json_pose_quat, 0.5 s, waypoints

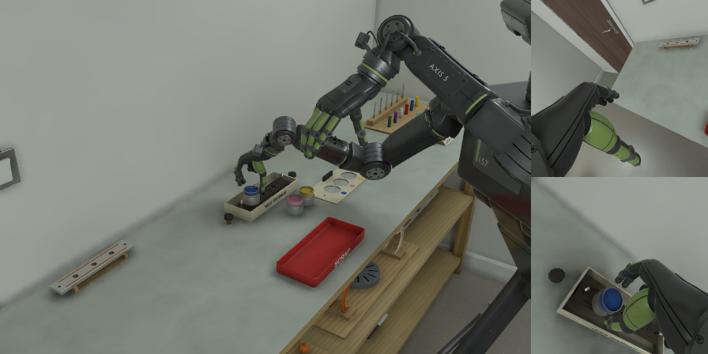R 532 -511 83, 0 -1 -100, 60 -80 1, 58, tips 15 10 124, 24 83 126, 6 83 125, -10 40 66, -22 40 60. L 534 44 451, 0 0 -100, -100 0 0, 96, tips 15 12 123, 21 -106 124, 4 -106 125, -13 -107 122, -28 -104 102. Base. Camera 964 929 885, -28 -84 -46, -95 31 0
{"right": {"position": [0.532, -0.511, 0.083], "rotation": [0.004, 0.949, 0.314, -0.003], "gripper": 0.058, "thumb": [0.015, 0.010, 0.124], "index": [0.024, 0.083, 0.126], "middle": [0.006, 0.083, 0.125], "ring": [-0.010, 0.040, 0.066], "little": [-0.022, 0.040, 0.060]}, "left": {"position": [0.534, 0.044, 0.451], "rotation": [0.000, 0.707, -0.707, -0.001], "gripper": 0.096, "thumb": [0.015, 0.012, 0.123], "index": [0.021, -0.106, 0.124], "middle": [0.004, -0.106, 0.125], "ring": [-0.013, -0.107, 0.122], "little": [-0.028, -0.104, 0.102]}, "base": [0.000, 0.000, 0.000]}

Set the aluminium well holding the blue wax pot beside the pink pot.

{"right": {"position": [0.532, -0.511, 0.047], "gripper": 0.059, "index": [0.024, 0.084, 0.126], "middle": [0.006, 0.084, 0.125]}, "left": {"position": [0.534, 0.044, 0.450]}}
